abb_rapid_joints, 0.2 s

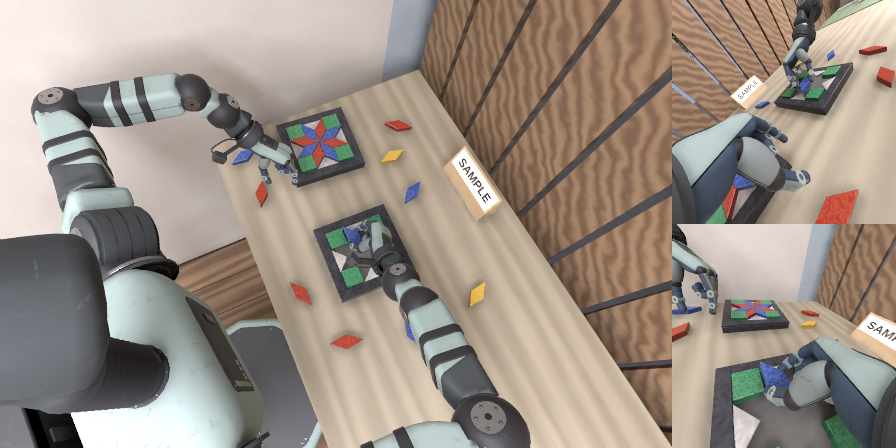R joints 97 19 54 101 3 4 -32, 445 101 52, -35 53 -77, 83 56 0, 13, tips 13 21 104, 12 56 105, 6 37 53, -8 35 48. L joints 138 95 34 116 47 -20 -96, 378 304 72, -14 -30 -94, -78 62 -8, 31, tips 12 -9 105, 13 -69 106, 5 -37 62, -8 -34 55. Torso joints 761. Base. Camera 234 -135 906, 21 31 -93, 83 -56 0
T_ROB_R: MoveAbsJ [97.1,18.7,53.5,100.5,3.4,4.2,-31.8], vmax, fine, tool0;
T_ROB_R: g_MoveTo 13.1;
T_ROB_R: Set_thumb [12.7,21.2,104.1];
T_ROB_R: Set_index [12.5,56.5,104.8];
T_ROB_R: Set_middle [5.5,37.4,53.1];
T_ROB_R: Set_ring [-8.3,35.5,47.5];
T_ROB_L: MoveAbsJ [137.7,95.3,34.3,116.1,47.2,-19.8,-95.7], vmax, fine, tool0;
T_ROB_L: g_MoveTo 31.4;
T_ROB_L: Set_thumb [12.3,-9.1,104.5];
T_ROB_L: Set_index [12.6,-69.3,105.6];
T_ROB_L: Set_middle [5.3,-36.9,61.9];
T_ROB_L: Set_ring [-8.4,-33.5,55.2];
Set_torso [761.0];
Set_base [0.0,0.0,0.0];

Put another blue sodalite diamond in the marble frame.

T_ROB_R: MoveAbsJ [97.2,18.8,53.6,100.4,3.4,4.0,-31.8], vmax, fine, tool0;
T_ROB_R: g_MoveTo 0.0;
T_ROB_R: Set_thumb [13.6,31.8,101.4];
T_ROB_R: Set_index [14.8,46.8,102.5];
T_ROB_R: Set_ring [-8.2,34.7,48.1];
T_ROB_L: MoveAbsJ [138.0,98.0,40.0,110.0,59.1,-23.4,-113.1], vmax, fine, tool0;
T_ROB_L: g_MoveTo 31.0;
T_ROB_L: Set_thumb [12.2,-9.5,104.5];
T_ROB_L: Set_index [12.7,-69.6,105.7];
T_ROB_L: Set_middle [5.4,-36.9,61.3];
T_ROB_L: Set_ring [-8.4,-33.8,55.2];
Set_base [0.1,0.0,0.0];
